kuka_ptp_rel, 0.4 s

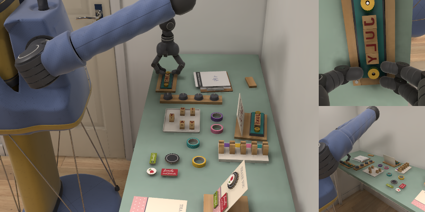R joints 113 -8 -106 106 -66 17 36, 530 277 22, 0 0 -100, -98 20 0, 30, tips 0 -27 158, 15 25 160, -15 26 160. Torso joints 524. Base. Camera 575 -1554 985, -5 84 -53, 100 3 -4

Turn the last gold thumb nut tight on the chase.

PTP_REL {A1 -0.33, A2 -2.26, A3 -0.71, A4 -5.40, A5 -0.17, A6 1.49, A7 -2.93}
GRIP(29.5)
SET_thumb({thumb_x 0.0, thumb_y -0.9, thumb_z 1.1})
